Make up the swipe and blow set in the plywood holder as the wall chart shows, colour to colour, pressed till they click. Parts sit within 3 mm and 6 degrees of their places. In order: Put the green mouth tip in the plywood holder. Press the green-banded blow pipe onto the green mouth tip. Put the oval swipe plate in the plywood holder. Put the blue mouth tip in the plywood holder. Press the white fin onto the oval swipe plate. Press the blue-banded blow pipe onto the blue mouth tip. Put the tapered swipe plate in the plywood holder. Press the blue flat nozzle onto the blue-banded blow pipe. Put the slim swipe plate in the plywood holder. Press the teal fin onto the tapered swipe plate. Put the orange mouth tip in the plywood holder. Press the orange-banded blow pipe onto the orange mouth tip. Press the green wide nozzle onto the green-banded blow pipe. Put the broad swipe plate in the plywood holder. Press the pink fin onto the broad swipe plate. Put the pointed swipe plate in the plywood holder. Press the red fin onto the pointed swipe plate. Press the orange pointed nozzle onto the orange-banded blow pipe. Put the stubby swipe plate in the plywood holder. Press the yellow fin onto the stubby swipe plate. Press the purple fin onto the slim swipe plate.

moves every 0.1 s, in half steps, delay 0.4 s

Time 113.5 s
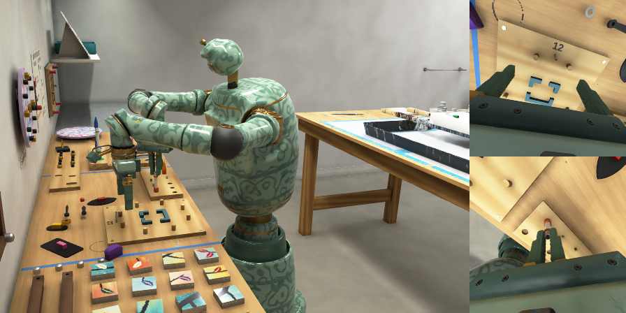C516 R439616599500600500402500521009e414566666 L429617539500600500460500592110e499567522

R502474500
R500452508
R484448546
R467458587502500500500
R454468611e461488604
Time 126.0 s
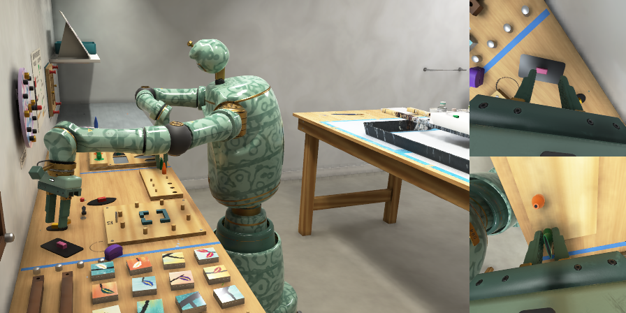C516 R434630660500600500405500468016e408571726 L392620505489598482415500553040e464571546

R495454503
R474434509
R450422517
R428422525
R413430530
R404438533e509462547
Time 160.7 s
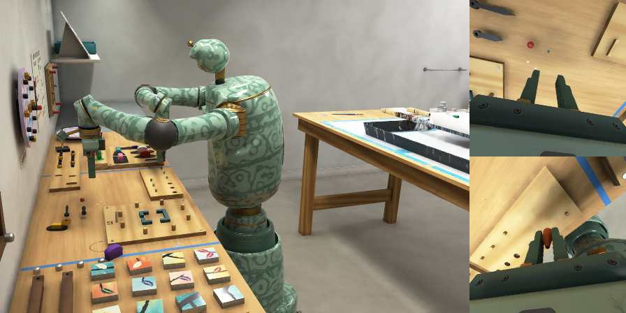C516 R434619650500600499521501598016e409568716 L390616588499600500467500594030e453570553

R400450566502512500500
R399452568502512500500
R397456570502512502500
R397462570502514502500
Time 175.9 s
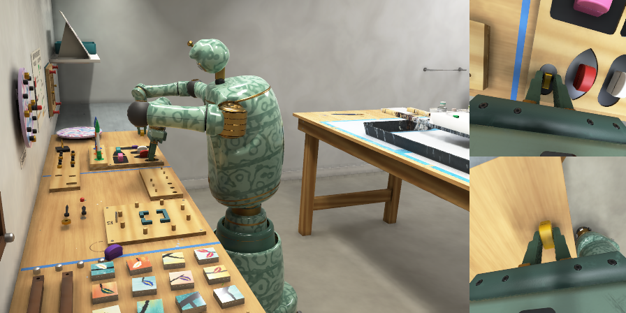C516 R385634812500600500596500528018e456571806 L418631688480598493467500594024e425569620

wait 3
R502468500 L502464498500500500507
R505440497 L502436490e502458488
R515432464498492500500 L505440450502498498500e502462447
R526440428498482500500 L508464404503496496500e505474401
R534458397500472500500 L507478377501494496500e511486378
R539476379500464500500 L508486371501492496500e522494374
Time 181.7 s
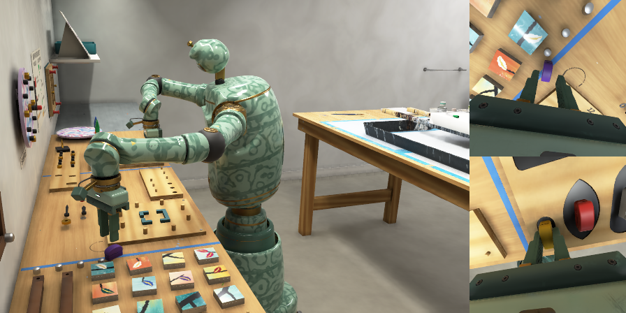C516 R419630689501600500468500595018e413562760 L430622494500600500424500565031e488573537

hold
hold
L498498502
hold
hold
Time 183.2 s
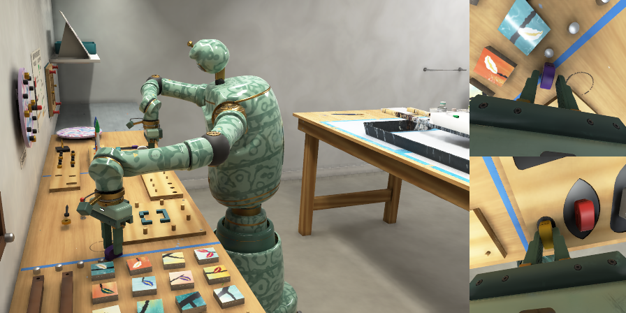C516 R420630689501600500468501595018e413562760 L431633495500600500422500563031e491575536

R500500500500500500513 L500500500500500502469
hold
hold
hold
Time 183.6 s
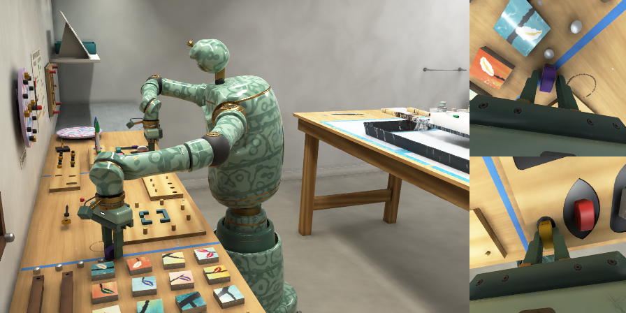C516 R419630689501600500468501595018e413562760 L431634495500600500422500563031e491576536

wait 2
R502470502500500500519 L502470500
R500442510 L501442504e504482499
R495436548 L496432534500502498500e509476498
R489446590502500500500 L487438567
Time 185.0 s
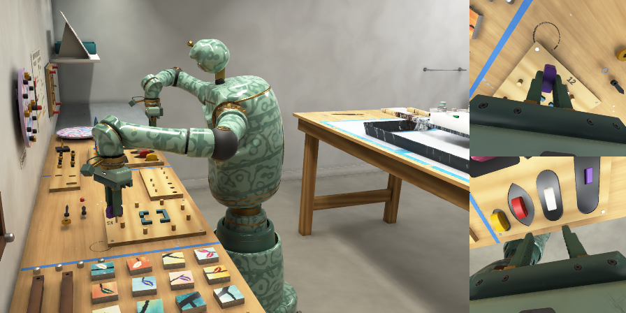C516 R416612718500600499468501595050e432555788 L426618521500600499425500566018e496571536

R485484623504502501500 L474492627502510500500
R487486624 L474494627502510500500e432488517
R487490622 L474494627502510498500e426482523
R487496613 L474494627502510500500
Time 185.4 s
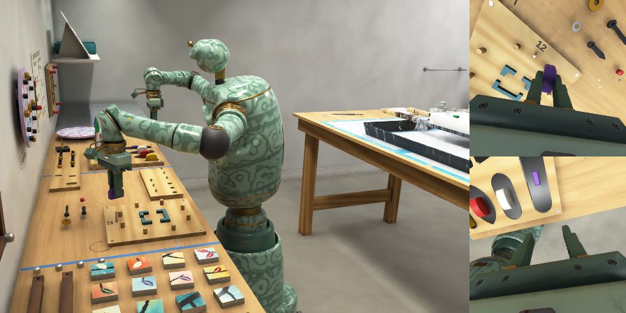C516 R413607743500600499468501595050e452561803 L420616548500600499429500570018e491571536

R489506590 L474494627502510500500
R494516562 L474496625502510500500
R496512534 L472496625502510500500
L472496625502510500500
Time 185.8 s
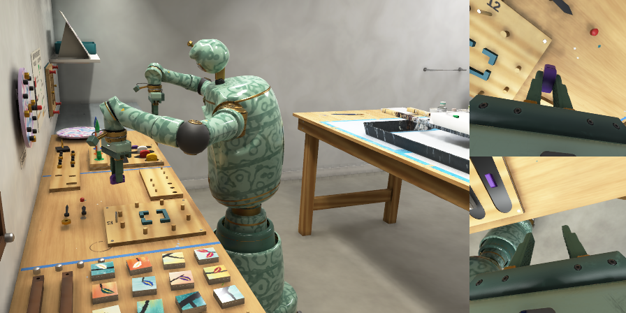C516 R410604772500600499469501595050e467569809 L413614578500600500435500576018e477568540

L474496627502510500500
L474498625502508500500
R502500500 L474500625502508502500e424496589
L474500625502508502500e431500595
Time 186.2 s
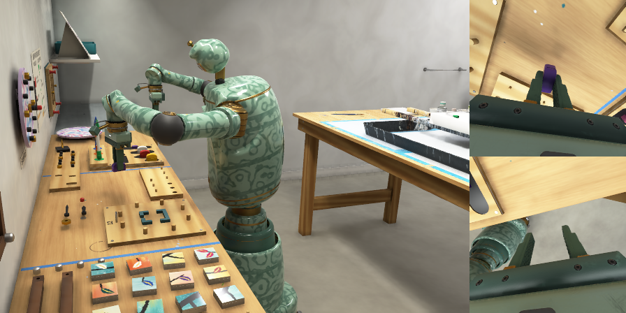C516 R408607783500600500469500595050e472573810 L407613605500600500441500581018e458565550

L474500627502508500500e437500604
L472500627502508500500e447500608
L474506623502506500500e457502610
L476510618502506502500e468508606
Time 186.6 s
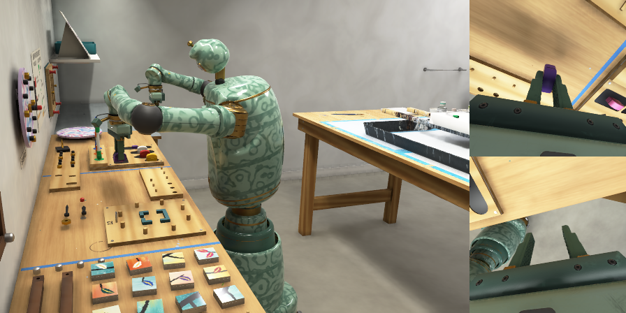C516 R408607783500600500469500595050e472573810 L402613632500600499446501584018e440562567

L480514592502504502500e477516587
L486518562
L492514531
hold
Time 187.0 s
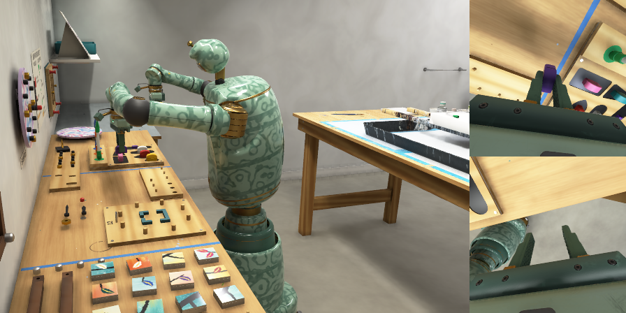C516 R408607783500600500469500595050e472573811 L396614659501600499451501587018e428561591

hold
hold
B500499499
B501493496
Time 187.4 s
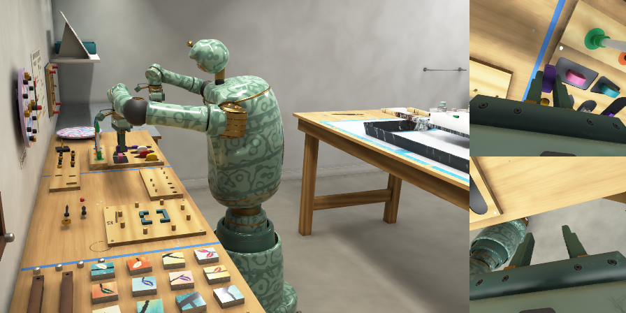C516 R408607783500600500469500595050e472573810 L393617670500600500452500588018e425564605

B501483490
B502471482
B503461476
B503454472
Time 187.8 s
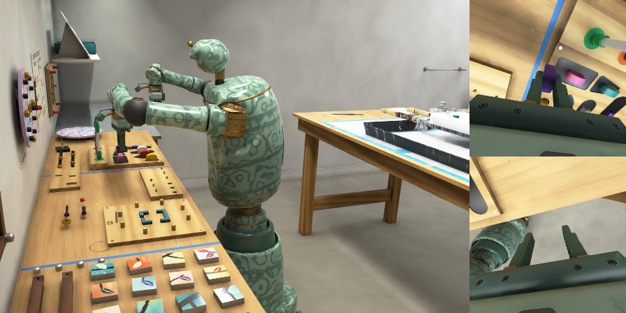C516 R409607784500600500469500595050e472573811 L393617671500600500452500588018e425564605

B503450470
B503450470
L502498502 B503454472
B502460475
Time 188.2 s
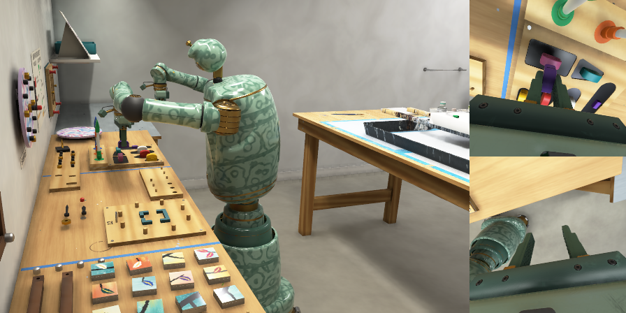C516 R412607804500600500475500597050e476573824 L390617692500600500457500590018e419564621

B502469481
B502480488
hold
hold
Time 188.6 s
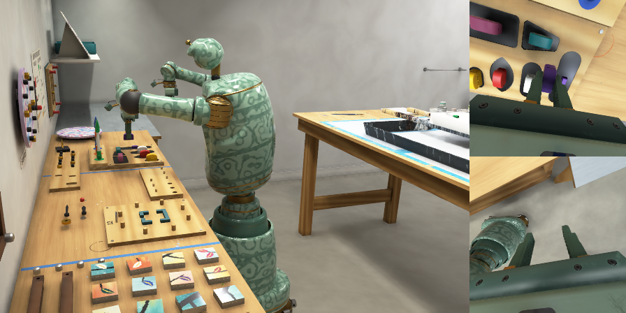C516 R420607834500600500483500599050e485573848 L389617724500600500465500594018e411564651

hold
hold
hold
hold
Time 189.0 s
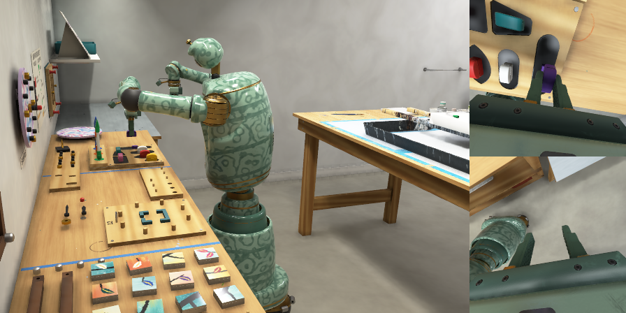C516 R423607843500600500486500599050e490573859 L388617735500600500468500595018e408564665

hold
L502514500
L502530502
L502538502
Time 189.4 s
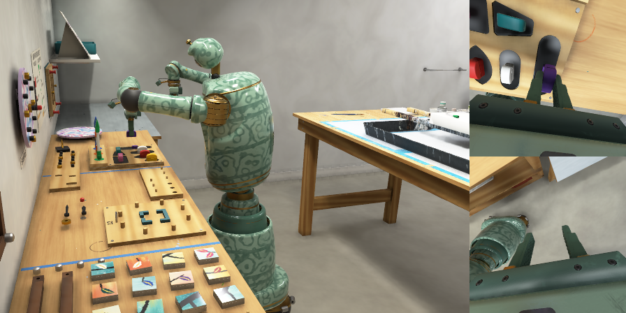C516 R423607843500600500486500599050e490573858 L388617735500600500468500595018e408564664

L502534502
L502520500
hold
hold
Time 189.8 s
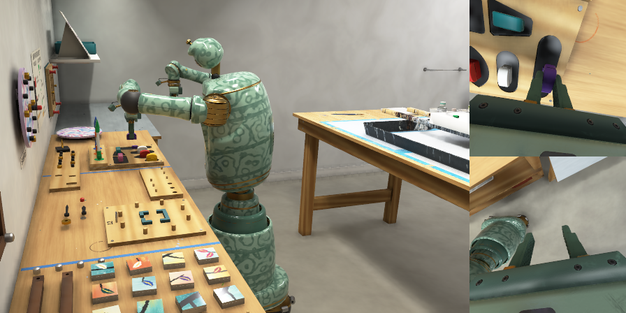C516 R423607843500600500486500599050e490573858 L389621735500600500468500595018e408566665

L500498500
L502500500
L512504500
L522508498500498500500
L518508498
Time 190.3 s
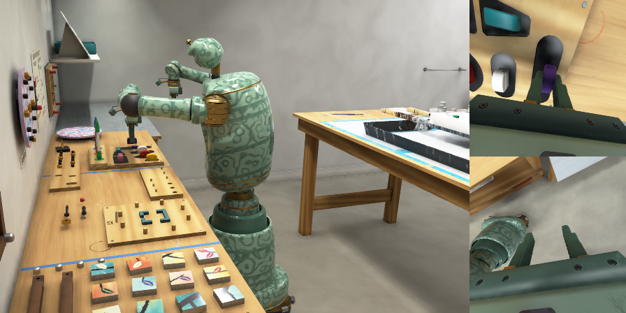C516 R423607843500600500486500599050e490573858 L389625735500600500468500595018e408570665

L508510498
L502514500
L500516500
L500518500
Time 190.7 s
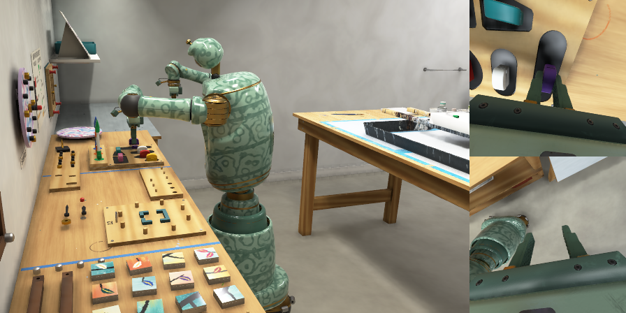C516 R423607843500600500486500599050e490573858 L392626735500600500467500594018e407570664

L500520500
L500518500
L500522500
L500526500
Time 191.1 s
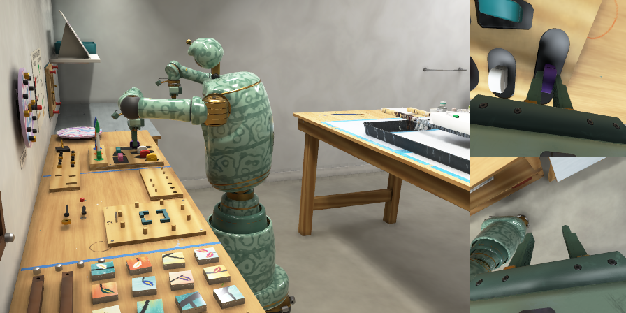C516 R423607843500600500486500599050e490573858 L392630735500600500467500594018e407571664

hold
hold
L500526500
hold
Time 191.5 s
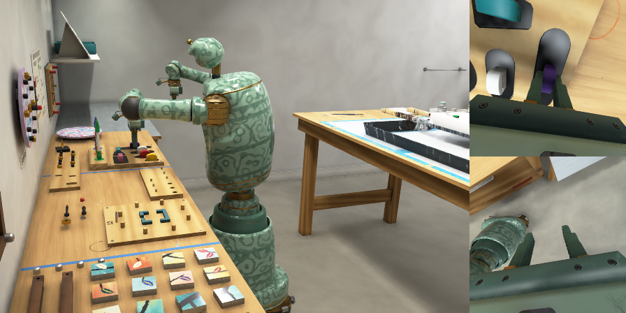C516 R423607843500600500486500599050e490573858 L392630735499600500467500594018e408573664

hold
L500510500
L500498500500500500513
L500496500
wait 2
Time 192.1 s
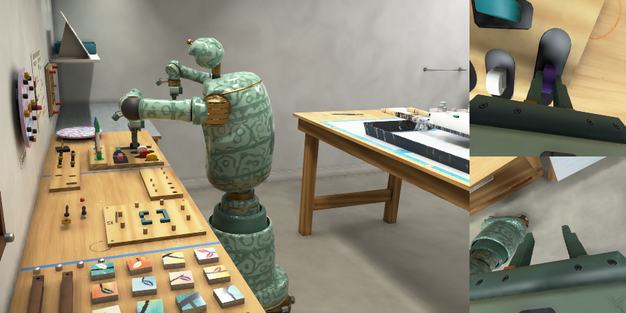C516 R423607843500600500486500599050e490573858 L392631735500600500467500594018e407573664

L502492500500500500519
L500466498
L502440492
L504436454
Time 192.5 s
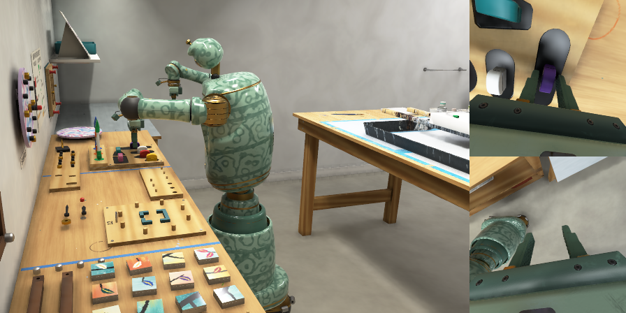C516 R423607843500600500486500599050e490573858 L392630735500600500467500594031e407572664

L509446414
L509458390e511476394
L511466382e519484388
L511470382e529486386
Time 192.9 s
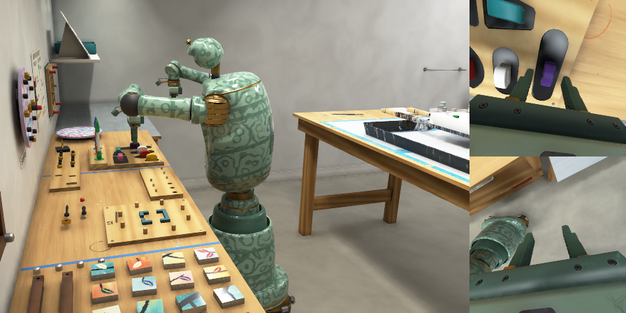C516 R423607843500600500486500599050e490573858 L392624734500600500467500594050e408567663

L511474380e537488392
L511476380e545492396
L511478378e553498399
L511480378
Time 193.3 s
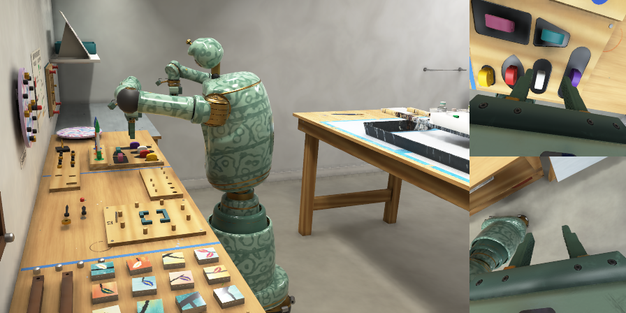C516 R423607843500600500486500599050e490573858 L393615716499600501467499594050e410561642

L511482378
L511484378
L513486378
L511492380
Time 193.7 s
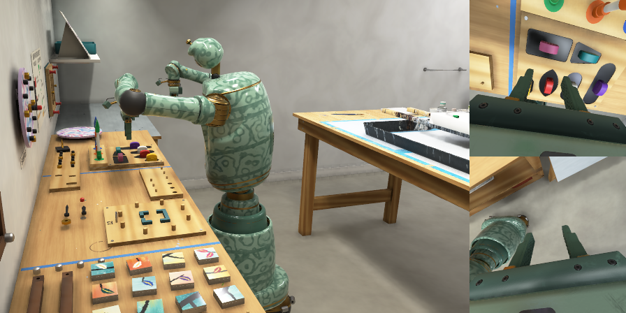C516 R423607843500600500486500599050e490573858 L396608688499600501467499594050e420560619

L511498388
L509506412
L507514438
L502514468
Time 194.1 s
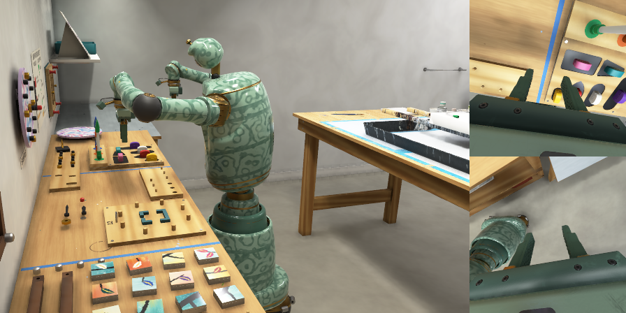C516 R423607843500600500486500599050e490573858 L398605662499600501467499594050e436561600

hold
L500500498
hold
hold
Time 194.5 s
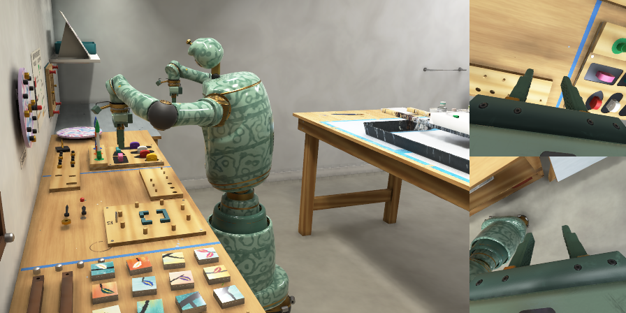C516 R423607843500600500486500599050e490573858 L400606643500600501467499594050e449564591

hold
hold
hold
hold
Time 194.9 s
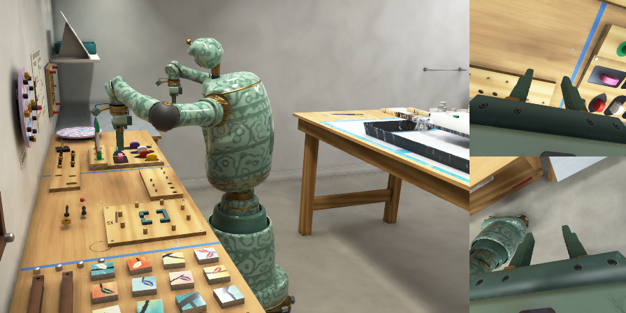C516 R423607843500600500486500599050e490573858 L400607642500600500467500594050e449565590

hold
hold
hold
hold
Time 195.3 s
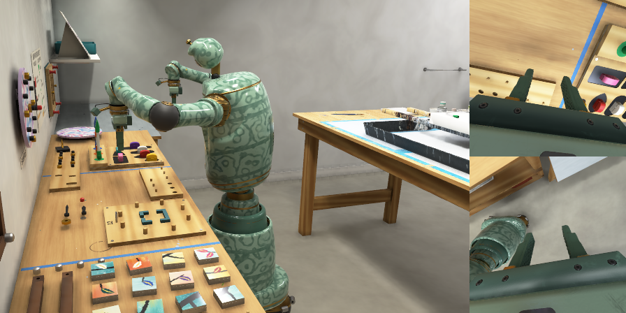C516 R423607843500600500486500599050e490573858 L400607642500600500467500594050e449565590

done
